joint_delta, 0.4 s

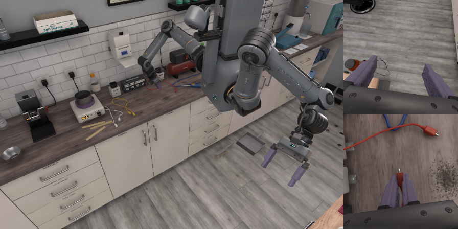R joints -38 110 -2 106 -70 7 93, 232 -572 48, -39 -13 -91, -33 95 0, 13. L joints 160 12 56 137 78 24 -67, 121 582 387, 62 27 -74, 26 -96 -14, 94. Torso joints 769. Base. Camera 601 893 1047, -23 -72 -65, -95 32 -2

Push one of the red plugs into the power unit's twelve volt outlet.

R436581524543569390275488 L500500500500500501501500 B500500500
